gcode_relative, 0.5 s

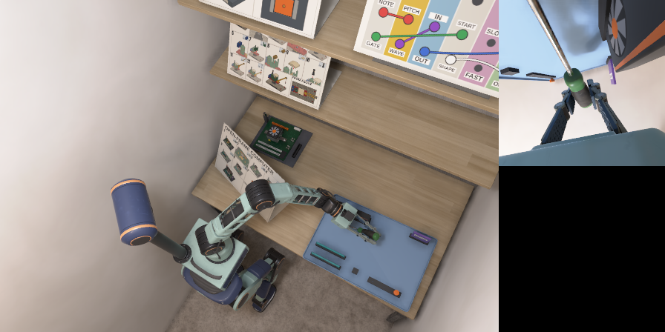R 397 -565 93, -6 -92 -39, 100 -7 1, 28. Base. Camera -65 -619 1800, 26 37 -89, 52 -83 -19

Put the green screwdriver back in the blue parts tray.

G91 G1 X-0.8 Y-3.1 Z-8.7 A-1.7 B-0.1 C2.1 S24.3
